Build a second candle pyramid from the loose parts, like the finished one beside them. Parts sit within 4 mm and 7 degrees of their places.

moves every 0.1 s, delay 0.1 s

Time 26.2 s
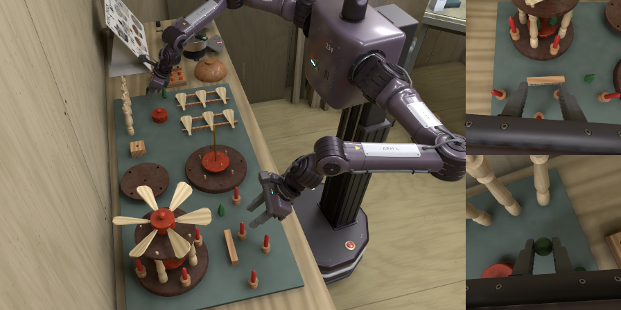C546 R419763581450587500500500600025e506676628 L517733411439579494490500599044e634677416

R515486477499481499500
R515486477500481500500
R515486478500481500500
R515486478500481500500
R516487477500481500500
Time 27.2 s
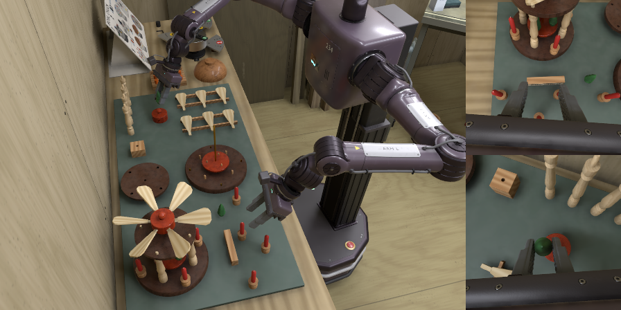C546 R435749556463587467433500574025e510670633 L517733411439579494490500599044e634677416

R517491478500481500500e495493491
R517492478500481500500e495495491
R517494479500481500500
R517494479500481500500
R517495478500481499500
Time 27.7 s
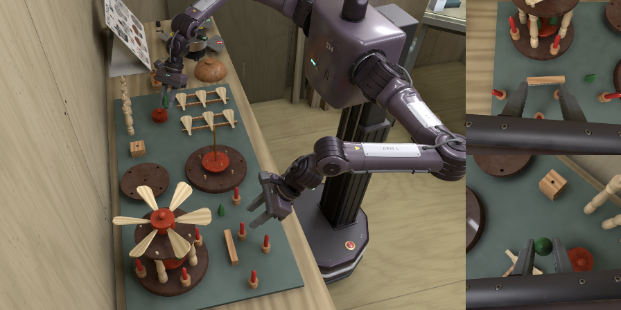C546 R444745543477587456411500545025e508667630 L517733411439579494490500599044e634676416

R517497478500481500500
R517499479499481500500
R518500479499481500500
R518501479500481500500
R518502479500481500500
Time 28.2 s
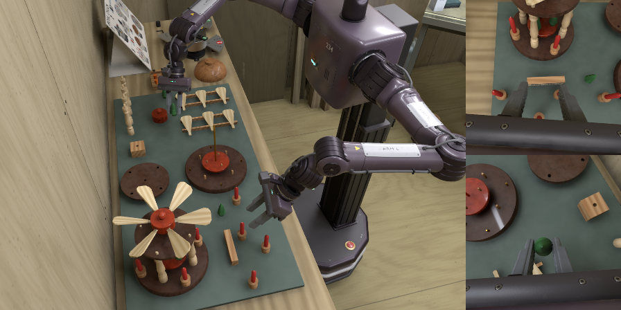C546 R453744531495587450401500510025e505665622 L517733411439579494490500599044e634676416

R518503479500481500500
R517504480500482500500
R517505480500481500500
R518507480500481500500
R518508480500481500500
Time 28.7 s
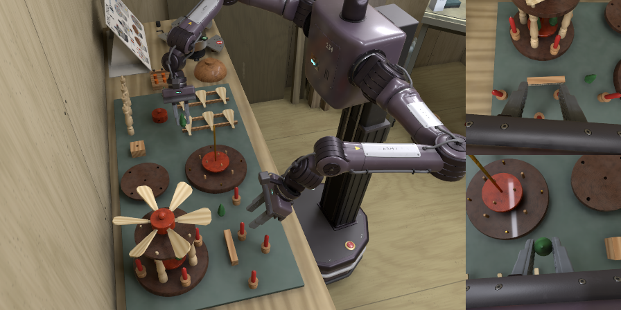C546 R462746519513587452403500474025e501664610 L517733411439579494490500599044e634676416

R518508480500481500500
R518508480499481500500
R517508480499482500500
R517508481500482500500
R517508481500481500500
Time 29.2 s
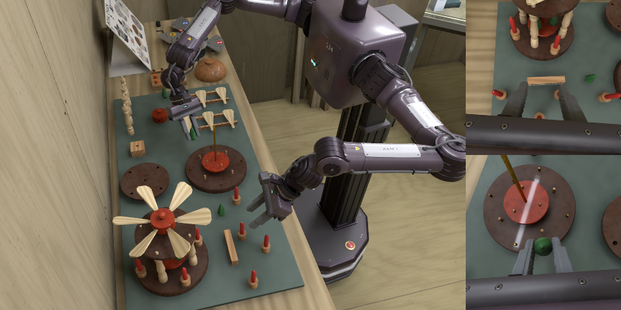C546 R471751507529586459419500442025e499664593 L517733411439579494490500599044e634676416

R517508481500481500500
R517508481500481501500
R517507482500482501500
R515507484500484500500
R512505487500487500500
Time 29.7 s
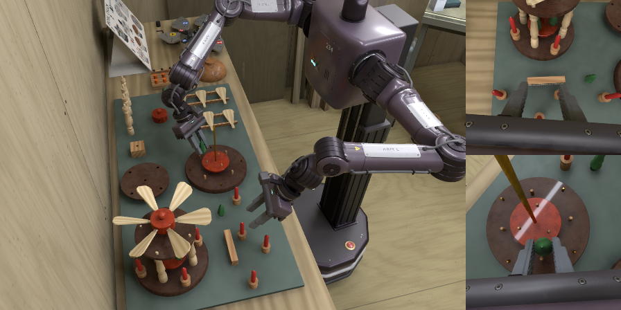C546 R480756496541587473445500417025e501664573 L517733410439579494490500599044e634676416

R509504491499490500500
hold
R502500501500499500500
hold
hold
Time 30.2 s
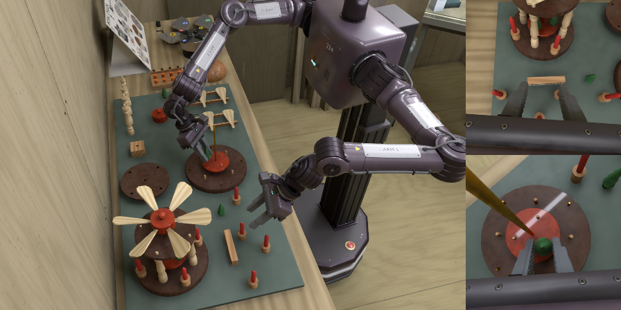C546 R484758491545587479458500409025e504666563 L517733411439579494490500599044e634676416

hold
hold
R502499502
R502499503
hold
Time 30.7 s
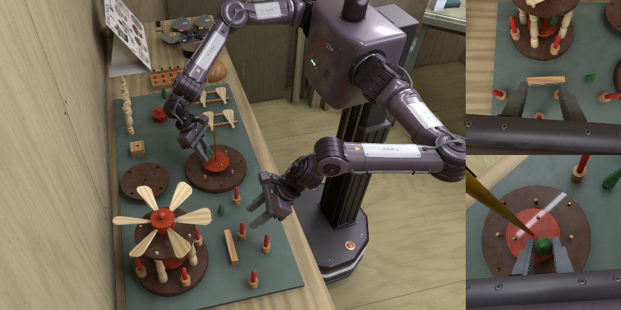C546 R484758491545587479458500409025e504666563 L517733411439579494490500599044e634676416

hold
hold
R500504501
R499509501500499501500
R499511501
R500509501
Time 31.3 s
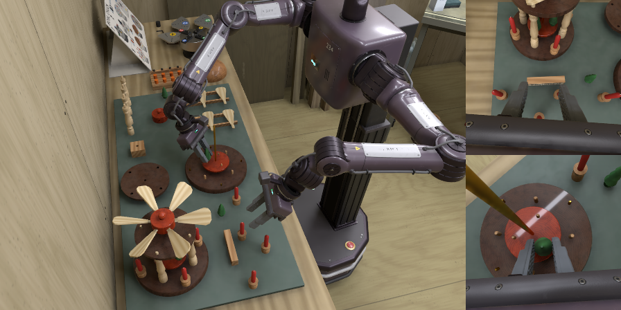C546 R484760491545587479458500409025e505667563 L517733411439579494490500599044e634676416

R501505502
hold
hold
hold
R501500502500500500512
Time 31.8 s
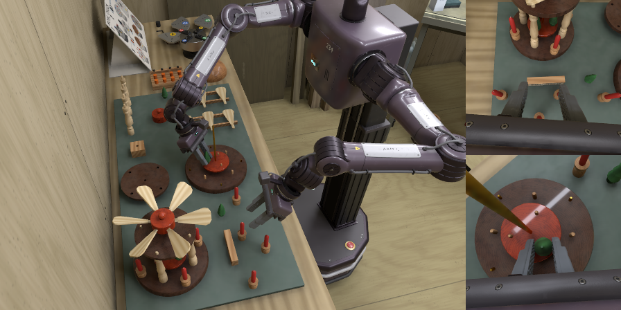C546 R483762491545587479458500409025e505669562 L517733411439579494490500599044e634676416

hold
hold
hold
hold
hold
R493493505
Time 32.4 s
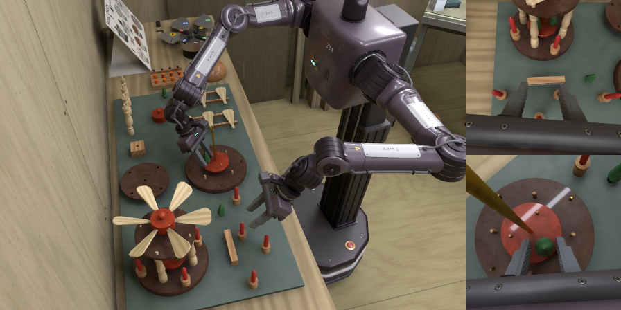C546 R483763491545587479458500409037e505669562 L517733411439579494490500599044e634676416

R484487510499501500508
R480486515499504500500
R481489519500509500500
R486494520500514499500
R490497521500517500500
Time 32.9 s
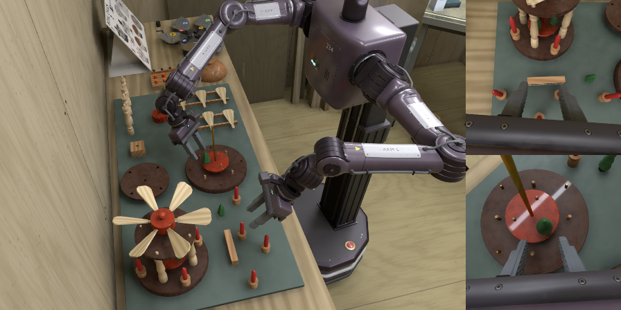C546 R475758497543587476452499412045e503666566 L517733411439579494490500599044e634676416

R492499522500518500500
R492499521500519500500
R492500521500519500500
R491499521500519500500
R491499521500519500500
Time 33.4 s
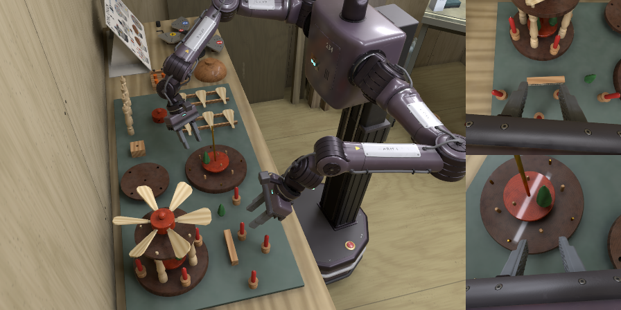C546 R470757507533587463425500433045e499666587 L517733411439579494490500599044e635676416

R491500521500519500500
R491500522499518500500
R490500522499518500500
R490500522500519500500
R491499522500519500500
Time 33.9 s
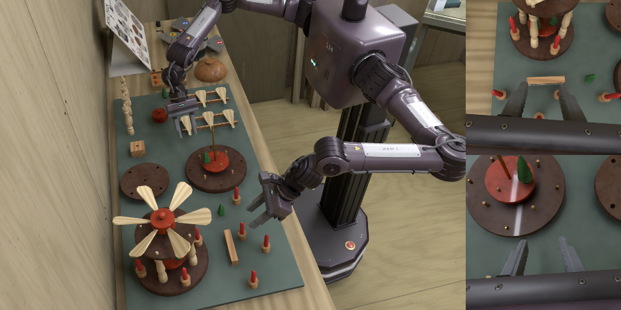C546 R464757519517587453407499464045e499669606 L517733411439579494490500599044e635676416

R491499522500518500500
R491500522500518500500
R490500523500519500500
R490500523500519500500
R490500523500519500500
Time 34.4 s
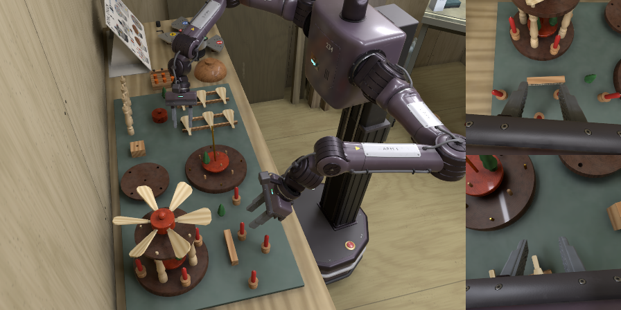C546 R458758530500587450400500499045e503671621 L517733411439579494490500599044e634676416

R491500523500519500500
R491500523499518500500
R490499523499518500500
R490499523500519500500
R491500523500519500500
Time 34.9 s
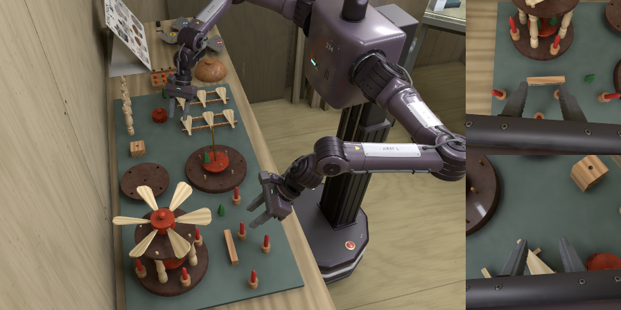C546 R452758543483586453406500535045e509673632 L517733411439579494490500599044e634676416

R491500524500519500500
R491500523500518500500
R490500523500518500500
R491500524500519500500
R492500524500519500500e503499504
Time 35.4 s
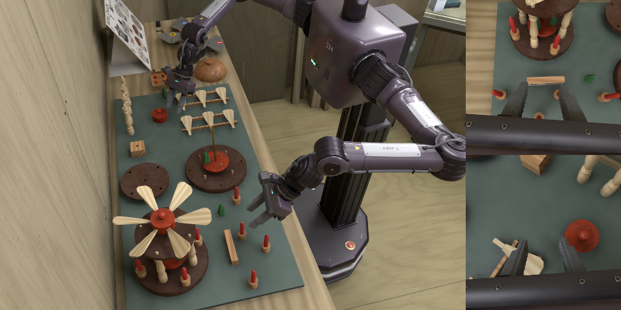C546 R447758555467587462424500565045e513674638 L517733411439579494490500599044e634676416

R491500524500518500500e501498502
R491499524500518500500
R491499525500519500500
R492500525501519500500
R492500524501519500500
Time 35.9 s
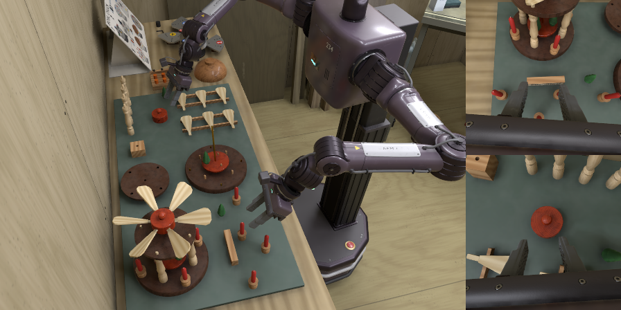C546 R442758568457587476452501588045e516674642 L517733411439579494490500599044e634676416

R492500524500519500500
R492500525500519500500
R492500525500518500500
R493499524500518500500
R493499524500519500500
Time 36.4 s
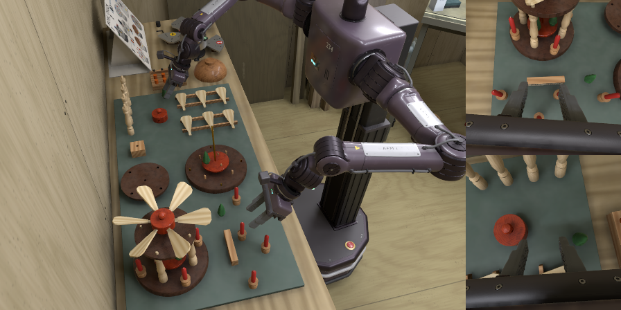C546 R437759581451587493486501599045e516675642 L517733411439579494490500599044e634676416

R493500523500518500500
R494500522501517500500
R495500520501515500500
R496499517500513501500e494497494
R497499514500510500500
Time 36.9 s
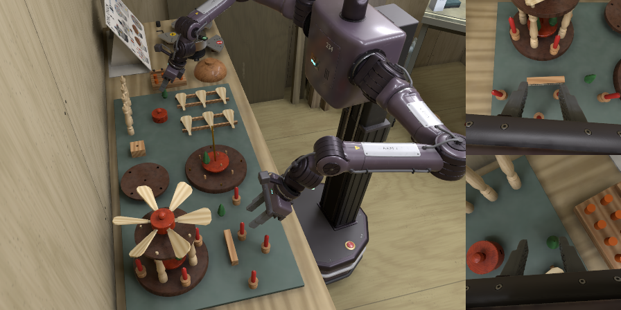C546 R433759593452587509519500598045e514675640 L517733411439579494490500599044e634676416

R499499508500506500500
hold
hold
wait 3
R500499500
hold
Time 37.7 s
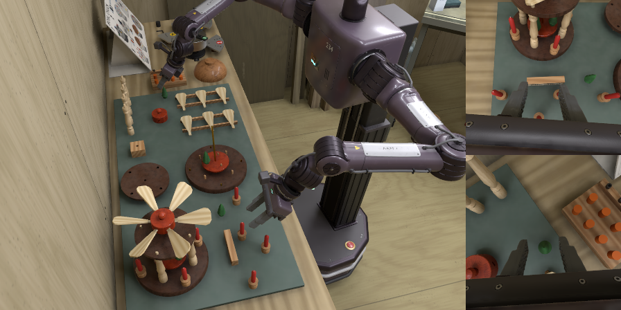C546 R432759597452587514529500596045e514675639 L517732411439579494490500599044e634676416

hold
R501499500
hold
R501501500
R502509501
R503518501
R503526501
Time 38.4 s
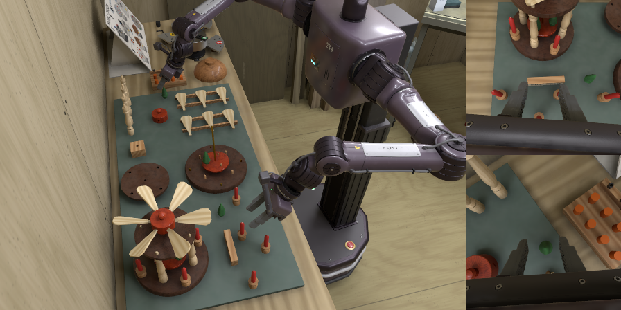C546 R431760597452587514529500596045e513675639 L517732411439579494490500599044e634676416

R502529501
R501525501
R501517500
R501508500500500501500
hold
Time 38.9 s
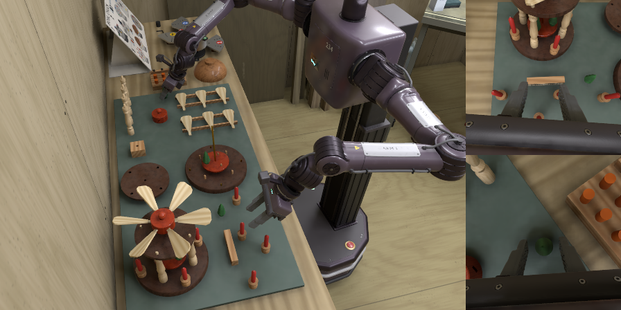C546 R432774597453587514529500596045e512680636 L517733411439579494490500599044e634676416

R501499500
R501499501500500500481
hold
hold
hold
hold
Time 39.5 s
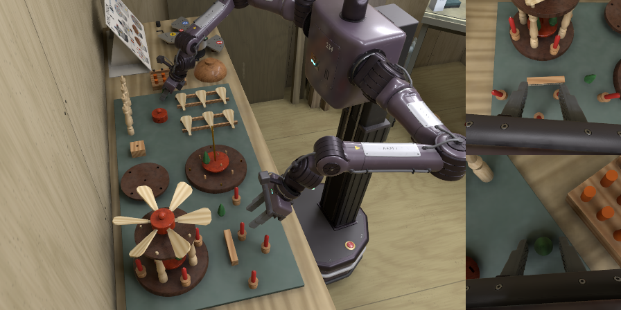C546 R432774597452587514529500596045e512680636 L517733411439579494490500599044e634676416

hold
hold
hold
R502489498500498500500
R505480492500496500500
R513481479500491500500
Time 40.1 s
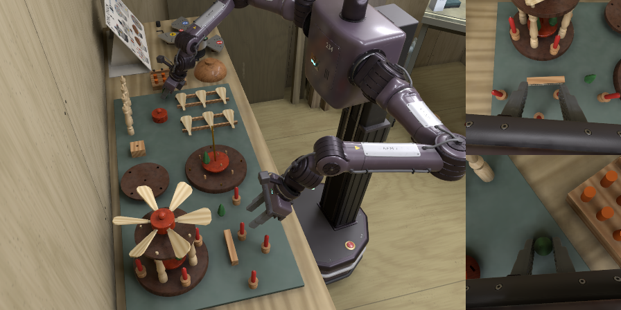C546 R432773596452587514528500596026e512679637 L517733411439579494490500599044e634676416

R522488467500486500500
R525490460500483500500e499495499
R526490458500483499500e496495496
R526490457500482499500e495495494
R526491457499482499500
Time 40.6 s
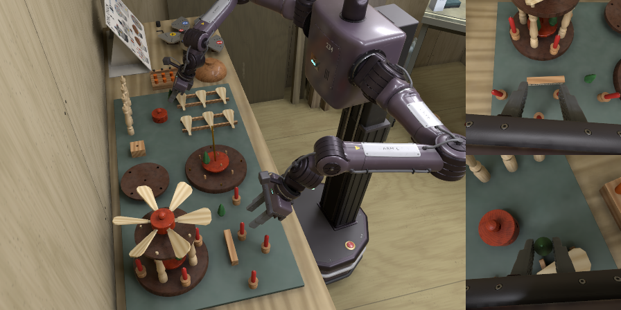C546 R443765579450587501503500600026e513677638 L517732411439579494490500599044e634676416

R527491458499482500500
R527490458500482500500
R527490458500482499500
R527490457499482499500
R527490458499482500500e490493484
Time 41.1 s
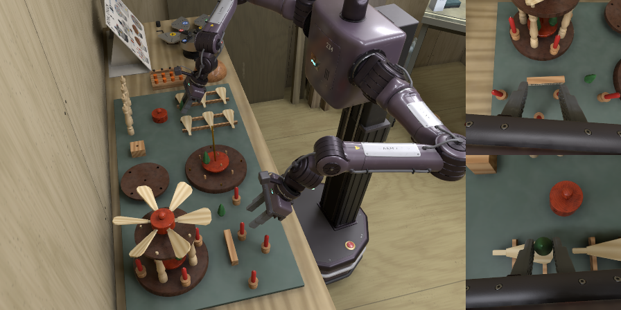C546 R457760555454587484469500595026e510675634 L517732411439579494490500599044e634676415

R527491458500482500500e489493480
R527490458500482500500
R527491459499482499500
R527492459499482499500
R528494459500482499500
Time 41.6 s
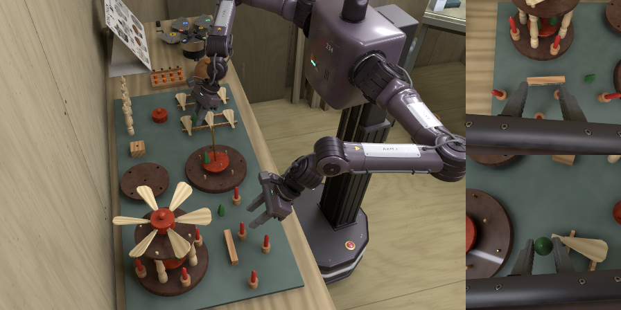C546 R471755531462587469438501579026e505673624 L517733411439579494490500599044e634677415

R528496459500482500500e490498472
R527499461499482500500e491497472
R526504463499483499500
R524508467499484499500
R519509474499488500500
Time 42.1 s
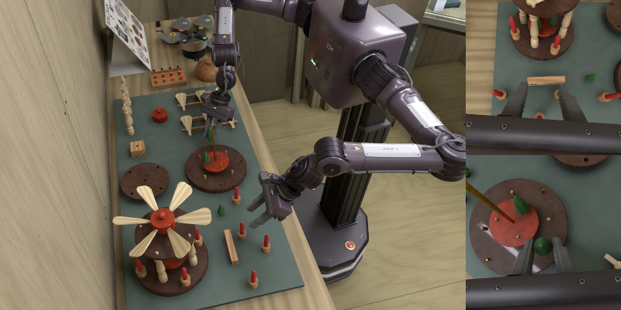C546 R486755509475588458416502554026e500672610 L517733411439579494490500599044e634676416

R513506482500491500500
R507503492
R503500498
R501500501499500500500
hold
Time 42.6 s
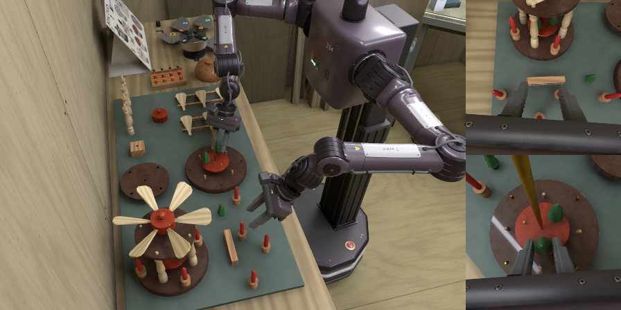C546 R492758500482588456409502541026e498674602 L517733411439579494490500599044e634676416

R500499502
hold
hold
hold
R500499502
hold
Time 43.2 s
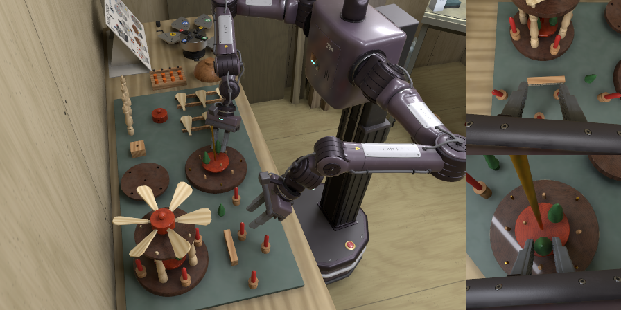C546 R492758500482587455409503541026e498674602 L517733411439579494490500599044e634676416

hold
hold
R500504502
R499509502
R500511502
R500509501
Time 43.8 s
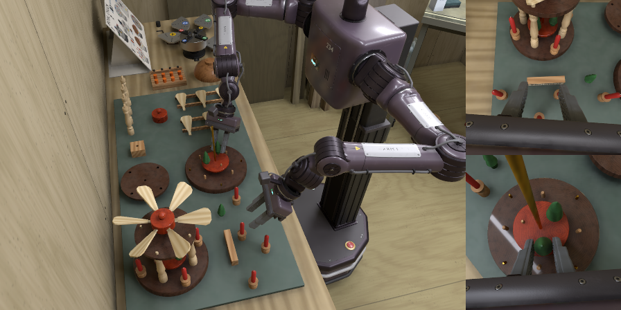C546 R492760500482587455409503541026e498675603 L517733411439579494490500599044e634676416

R501505501
hold
hold
hold
R500499501500500500510
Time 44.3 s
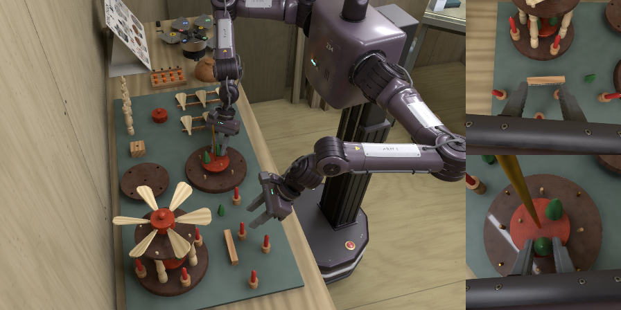C546 R492762500482587455409502541026e498676602 L517733411439579494490500599044e634676416

hold
hold
hold
hold
hold
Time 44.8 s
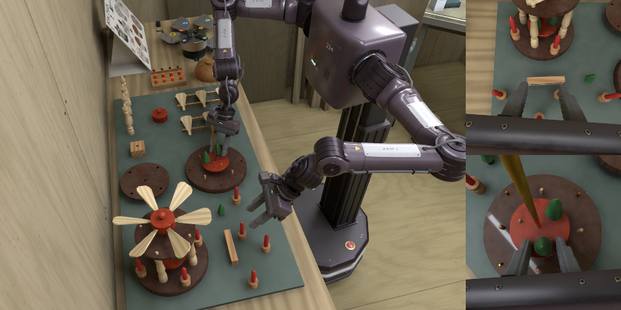C546 R492762500482587455409502541036e498676602 L517733411439579494490500599044e634676416

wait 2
R504493510 L496505509500504499500
R507487520 L491511517499509499500
R501483528499503500500 L486516525499513498500
R493482533499507501500 L482519531499516497500
R480481538499512502500 L480522534499517496500
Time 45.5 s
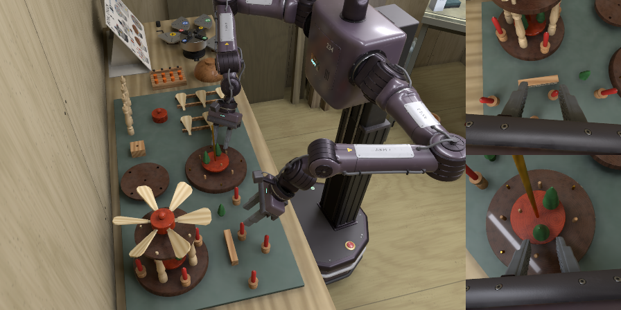C546 R493758507481587455410503543036e500674610 L513737417440580501502500600044e629674414

R470481540498516502500e513490534 L480523534499517496500
R465481541498517503500 L480523534499518497500
R466481542498517503500 L481523534499518497500
R466480542498518503500 L482522532499517497500
R466479543498518503500 L484519529499515497500e458495506
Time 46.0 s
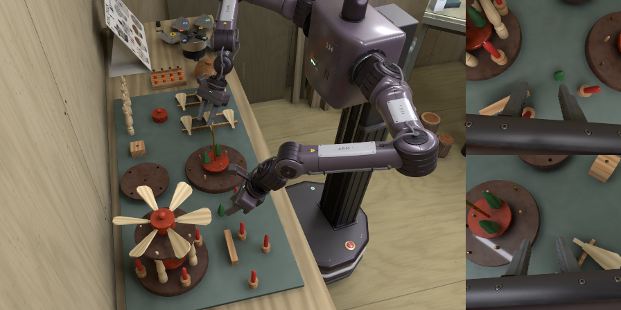C546 R477748528465585459425501566036e507670629 L502751435449584518535501594044e608669413

R466480543499518503500 L487515523499512498500
R466480542498517504500 L491511517499509499500
R468481540498517503500 L497506509500504499500
R471482537499516503500 L500500503
R478485529499512503500
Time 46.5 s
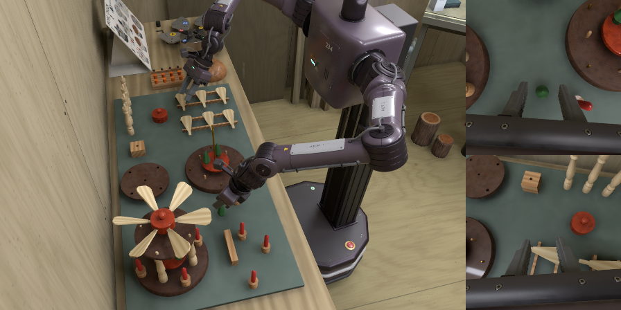C546 R458737551449581471451500587036e517670642 L495758446457587526553500585044e594668415

R485490521499508502500e504497504
R492495511500505501500
hold
R501500500500500500500
hold
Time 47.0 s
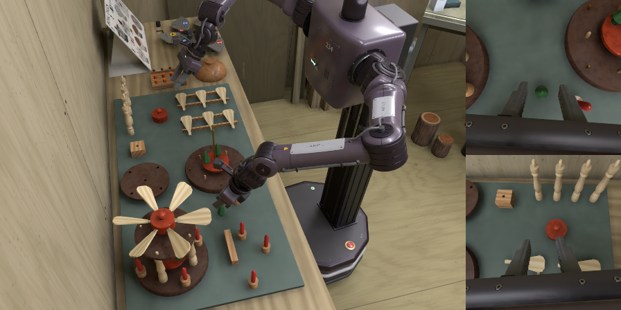C546 R450732561443579478464500593036e519669645 L495758446457587526553500585044e594668415

hold
hold
hold
R502499499 L501499500
hold
hold
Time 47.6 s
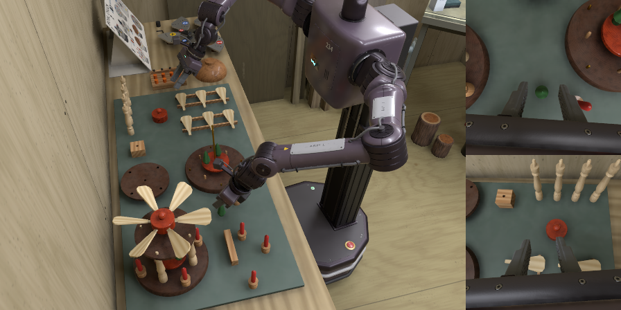C546 R450733561443579477464500593036e519669645 L495758446457587526552500585044e594668415

hold
L502509500
L502520500
L501527500
L501529500
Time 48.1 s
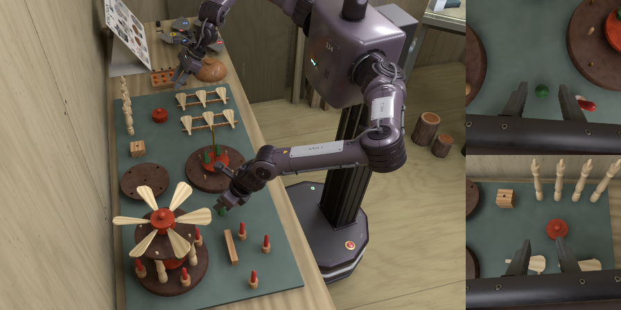C546 R451732561443579477464500593036e519669645 L495762446457587526553500585044e593669415

L502526500
L502518501
L501508500
L501502500
hold
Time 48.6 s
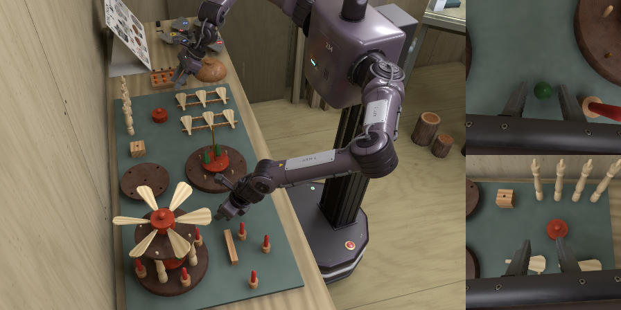C546 R450733560443579477464500593036e519669645 L495774446457587526553500585044e589674416

L501499501500501500481
hold
L501499500500500500500
hold
hold
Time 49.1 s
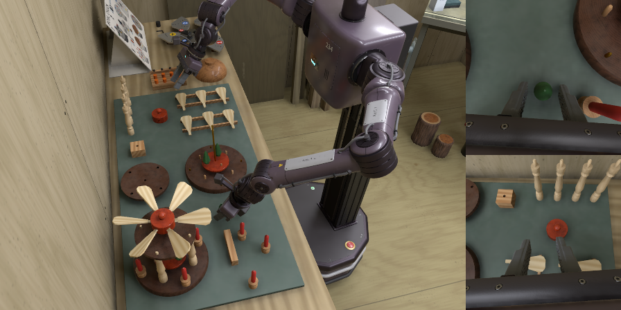C546 R450733561443579477464500593036e519669645 L495774446458587526553500585039e589674416

hold
hold
hold
L501488502
L501475505
L501465515500502500500e501483501
